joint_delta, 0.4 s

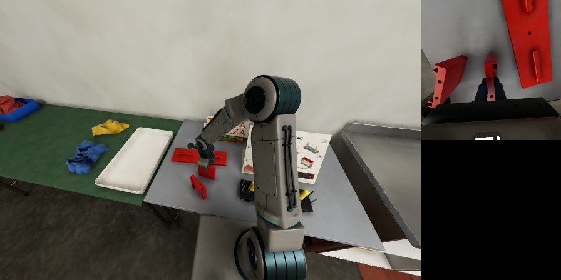R joints -10 35 27 121 -31 31 -17, 422 228 108, 0 -1 -100, 97 -23 1, 14. Torso joints 590. Base. Camera 3 159 782, 68 8 -73, 11 -99 0

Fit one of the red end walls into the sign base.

R523457513515541521514487 B500500500
